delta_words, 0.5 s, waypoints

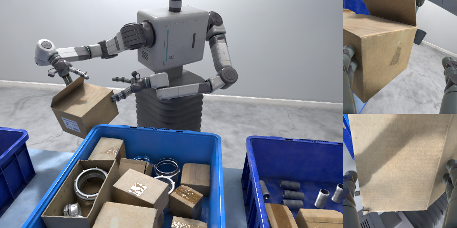R -427 520 1152, 70 65 -29, -54 75 37, 126, tips 0 -75 146, 12 76 146, -12 75 146. L -277 554 1196, -98 16 -9, -13 -26 96, 126, tips 0 75 146, 12 -75 146, -12 -75 146. Camera 855, 1 50 86, 100 -1 0

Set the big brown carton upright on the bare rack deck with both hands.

R right 16 down 46 near 4 tipnear 2 tipright 5 close 7t500500500i500452507m500454507 L left 20 down 40 away 14 cw 6 tipleft 1 close 9t500500500i500536507m500533508
